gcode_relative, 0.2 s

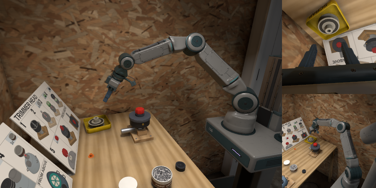R 743 -196 1018, 47 -13 -87, 27 96 0, 54. Base. Camera 742 654 1341, -20 -92 -34, -98 21 0

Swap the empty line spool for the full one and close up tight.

M2
